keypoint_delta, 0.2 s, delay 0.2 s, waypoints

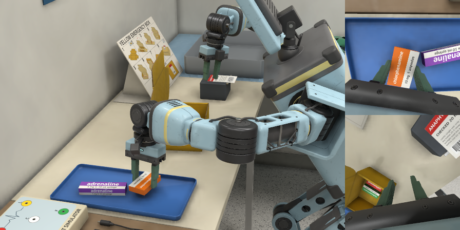R 120 696 1826, -15 99 -7, 80 16 58, 40. L -114 797 1250, -8 99 -12, -86 -1 51, 54. Base. Camera 1690, -2 42 91, 100 4 0

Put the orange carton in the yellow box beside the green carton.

R500500500 L510457514506500507489500498 B500500500
